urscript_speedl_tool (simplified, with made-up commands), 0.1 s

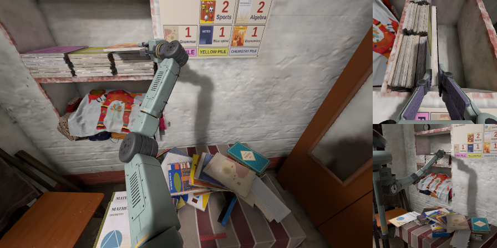R -199 94 746, -67 0 75, -1 -100 0, 12. Base. Head 0 36. Camera 814, 0 59 81, 100 0 0

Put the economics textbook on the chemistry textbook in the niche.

speedl(in_tool([-0.098, -0.034, 0.128, 0.00, 0.00, 0.00]), a=5)
rq_move(255)
set_base([0.000, 0.000, 0.00])
set_head([0.00, 0.00])
